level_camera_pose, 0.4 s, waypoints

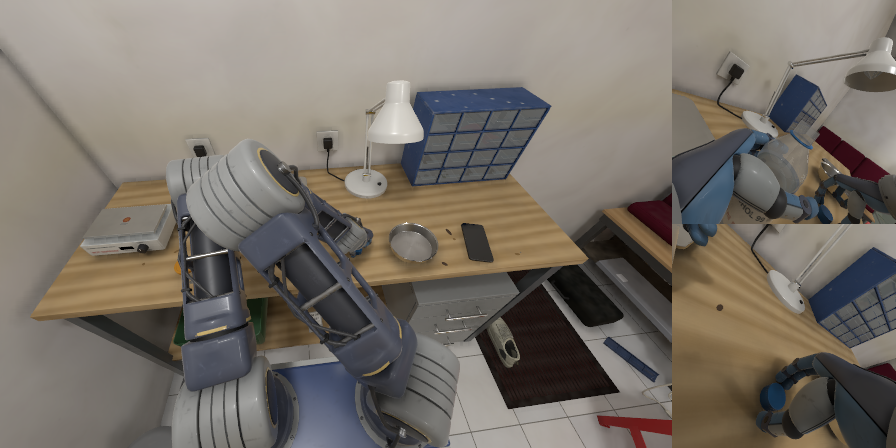R 68 642 470, 0 100 0, 55 0 83, 40, tips 13 13 105, 20 65 105, 5 65 105, -9 34 55. L -88 571 539, 92 5 -40, -40 0 -92, 61, tips 13 -3 104, 18 -76 105, 3 -77 105, -10 -77 102. Camera 659, 0 75 66, 100 0 0
R517661367500600500555500583040t500500500i500500500m500500500r500500500 L478643385592505460460500408061t500500500i500500500m500500500r500500500

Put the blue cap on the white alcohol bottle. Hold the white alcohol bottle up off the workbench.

R517661367500600500555500583027t500506500i500492500m500492500 L479643384592505460460500408046t500491500i500507500m500508500r500508500
